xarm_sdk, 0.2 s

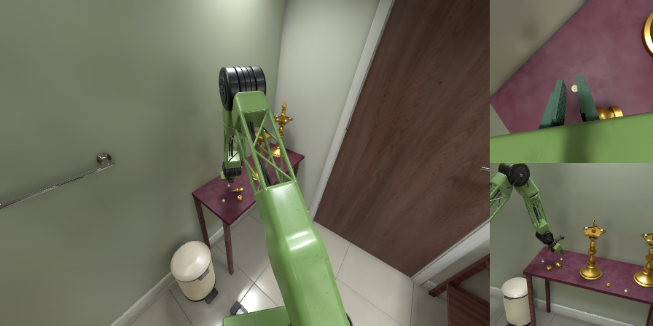R 893 162 758, 59 8 -80, 15 -99 1, 20. Base. Head -9 35. Camera 27 182 1504, 81 -12 -58, -15 -99 0
arm.set_servo_cartesian([893.0, 161.8, 758.1, 179.5, -36.4, 8.8])
arm.set_gripper_position(164)
base.move(0.0, 0.0, 0.0)
head.move(-8.6, 35.5)

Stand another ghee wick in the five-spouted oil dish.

arm.set_servo_cartesian([891.3, 162.8, 755.1, 180.0, -36.5, 8.7])
base.move(0.0, -0.1, 0.0)
head.move(-8.5, 35.5)
